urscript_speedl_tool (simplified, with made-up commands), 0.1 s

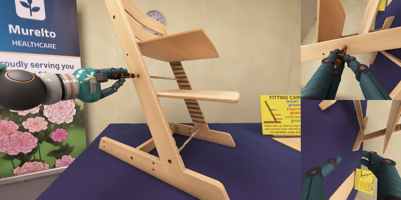R 422 140 247, -17 49 85, -11 -87 48, 46, tips 0 -32 145, 12 31 147, -12 32 146. L -96 -5 412, 57 -7 82, 20 98 -6, 2, tips 0 -10 148, 12 -36 158, -12 -22 158. Base. Head 5 7. Camera 362, 0 13 99, 100 0 0

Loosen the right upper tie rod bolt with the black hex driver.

right: speedl(in_tool([0.000, 0.000, 0.000, 0.00, 0.00, 0.00]), a=5)
right: rq_move(161)
right: set_thumb([0.000, 0.000, 0.000])
right: set_index([0.000, 0.000, 0.000])
right: set_middle([0.000, 0.000, 0.000])
left: speedl(in_tool([0.000, 0.000, 0.000, 0.00, 0.00, 0.00]), a=5)
left: rq_move(255)
left: set_thumb([0.000, 0.000, 0.000])
left: set_index([0.000, 0.000, 0.000])
left: set_middle([0.000, 0.000, 0.000])
set_base([0.000, 0.000, 0.00])
set_head([0.00, 0.00])
